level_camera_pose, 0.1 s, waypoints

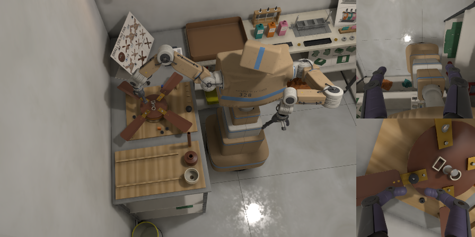R -349 1649 995, 0 100 0, 59 0 -81, 34, tips 0 -25 130, 0 25 130. L 482 1602 749, 0 100 0, -99 0 -11, 126, tips 0 75 146, 0 -74 147. Base. Camera 1754, -6 89 45, 100 7 0
R413912499500600500559500419034t500500500i500500500 L621901437500600500401500489126t500500500i500500500 B500500500

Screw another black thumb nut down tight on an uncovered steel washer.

R412912497499600500578500437034i500501500 B500499500
